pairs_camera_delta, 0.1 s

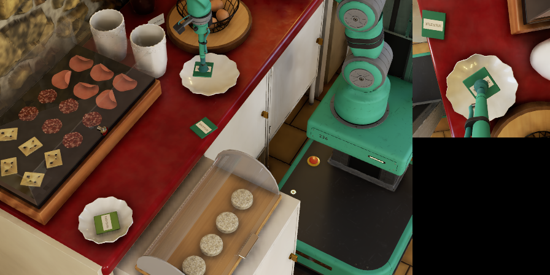R -9 -217 2174, 4 65 76, -85 -38 37, 0. Camera 1605, -5 -64 -77

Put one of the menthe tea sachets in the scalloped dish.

position x=+17 y=-20 z=+34 rotation rx=+0.6 ry=+0.2 rz=-0.2
